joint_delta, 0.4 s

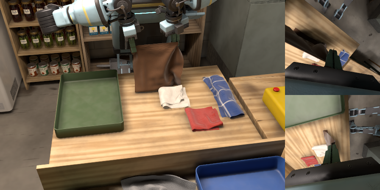R joints 132 35 -77 114 109 -94 -8, 420 -93 200, -2 16 -99, -100 0 2, 2. L joints 153 23 -103 106 125 -92 99, 407 91 201, -12 14 -98, -35 92 17, 2. Torso joints 368. Base. Camera 1527 -199 832, -78 10 -62, 14 99 -1

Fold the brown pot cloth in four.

R464518487577484529549501 L477520493592480558559498
